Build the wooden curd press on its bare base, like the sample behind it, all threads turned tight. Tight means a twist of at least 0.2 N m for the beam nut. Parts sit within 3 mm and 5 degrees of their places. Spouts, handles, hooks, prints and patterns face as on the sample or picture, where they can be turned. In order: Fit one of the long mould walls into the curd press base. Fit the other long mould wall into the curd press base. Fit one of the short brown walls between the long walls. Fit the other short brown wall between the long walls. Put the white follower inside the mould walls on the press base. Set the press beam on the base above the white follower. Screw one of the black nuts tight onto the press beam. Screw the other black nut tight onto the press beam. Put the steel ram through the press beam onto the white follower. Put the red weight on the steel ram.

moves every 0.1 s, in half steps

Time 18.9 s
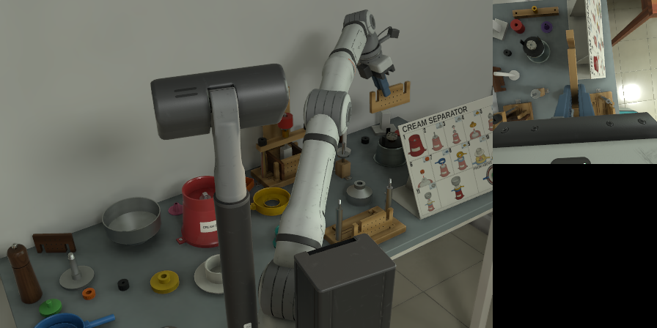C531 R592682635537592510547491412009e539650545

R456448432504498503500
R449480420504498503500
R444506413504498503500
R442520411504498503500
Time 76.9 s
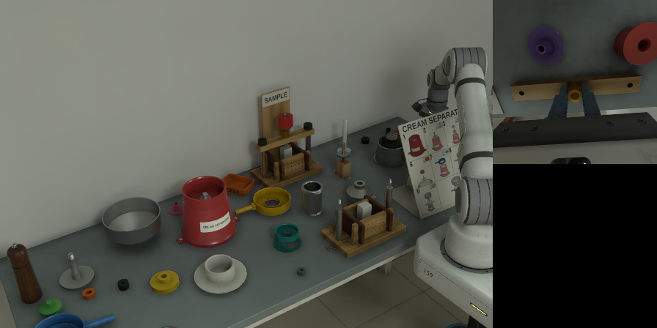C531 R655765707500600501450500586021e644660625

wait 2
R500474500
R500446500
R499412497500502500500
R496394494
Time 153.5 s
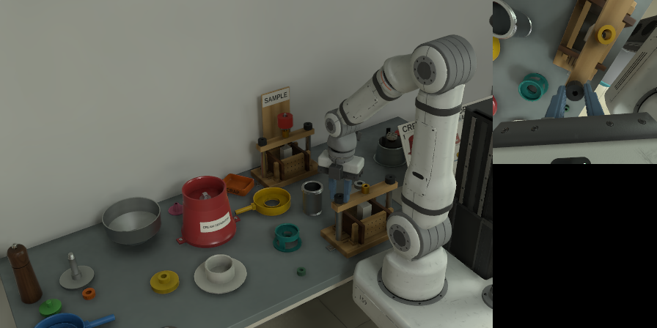C531 R552730575499600500582500443027e590612514

R499500498500610500500
R499500498500610500500
R498500499500612500500
R498500499500612500500
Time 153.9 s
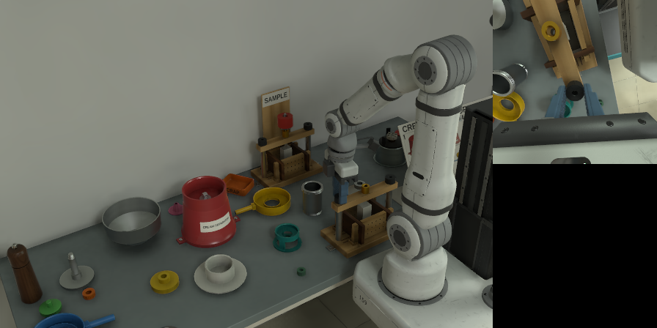C531 R552730575499600500528500404027e590612513

R498500499500610500500
R498500499500610500500
R498500499500610500500
R498500499500604500510
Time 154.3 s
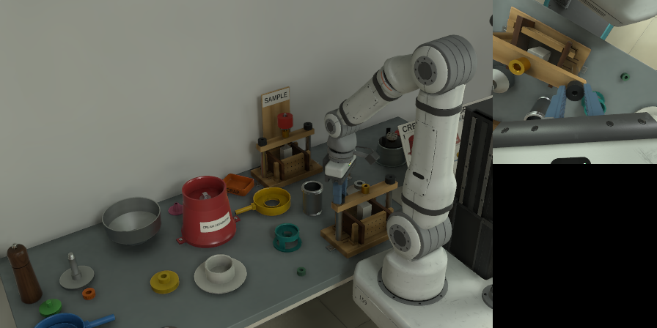C531 R552730575500600501453500412027e590612513

R498500499498566499500
R500500500498516499500
R500500500500456500500
R500500500500410500500
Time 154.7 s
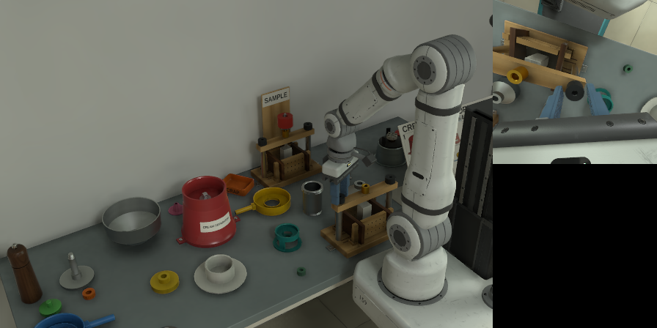C531 R551730575500600500439500421037e589612514

R500500500500386500500
R500500500500382500500
R500500500499382502500
R500500500500382500500
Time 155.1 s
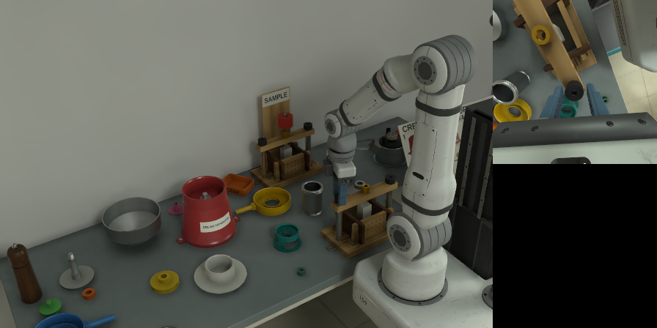C531 R551730575500600500515500401037e590612514

R499500502500382500500
R500500500500382500500
R500498500500382500500
R500500500500382500500
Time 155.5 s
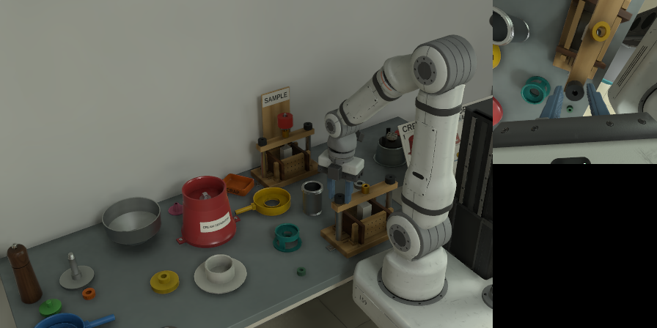C531 R552730575500600500588501453037e590612514

R500500500500382500500
R500500500500382500500
R500498500500382500500
R500500500500382500500
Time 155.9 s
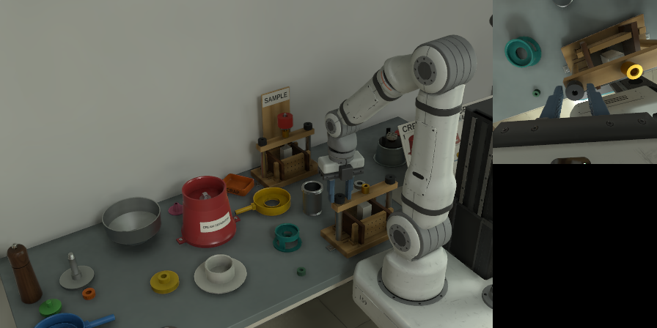C531 R552730575499600500594501534037e590612514

R500500500501382498500
R500500500501382498500
R500500500500382500500
R500500500500382500500
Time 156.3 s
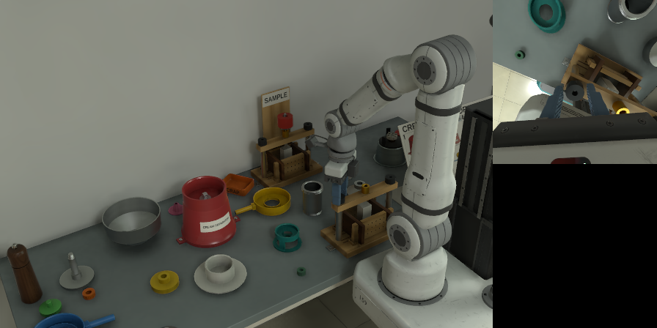C531 R552730575499600500539500592037e589612514

R500500500500382500500
R500500500500382500500
R500500500500382500500
R500500500500382500500
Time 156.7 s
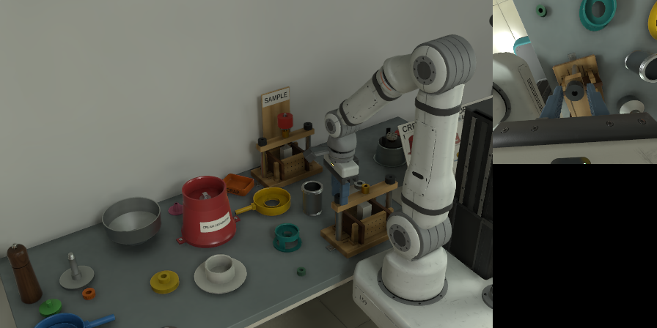C531 R552731575500600500468500595037e589612514

R500498500500382500500
R500500500500382500494
R500500500500382500500
R501500498500382500500
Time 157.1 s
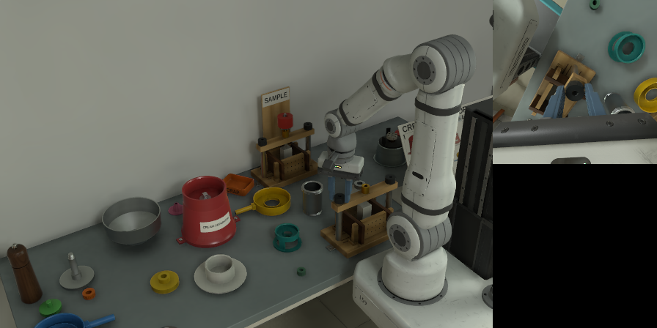C531 R552730575500600500408500540031e589612514

R500500500500382500500
R500500500500390500500
R500500500500428500500
R500498500500470500500
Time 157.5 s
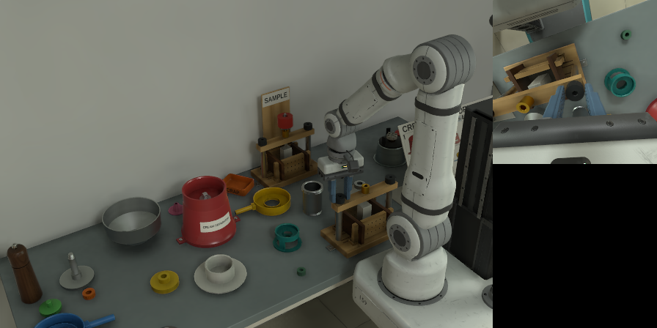C531 R552730575500600500405500470031e589612514

hold
R500500500500500500490
hold
hold
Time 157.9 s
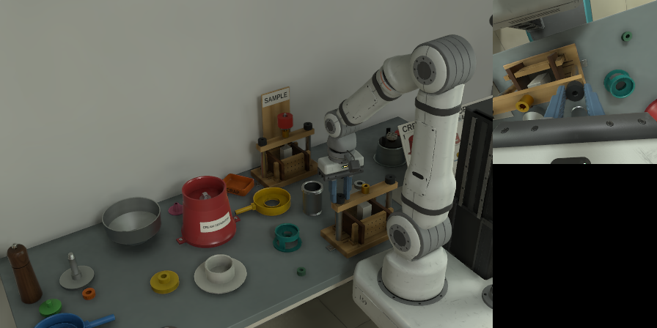C531 R552730575500600500405500468028e589612514

hold
hold
hold
R500500500500546500492
R500500500500594500500
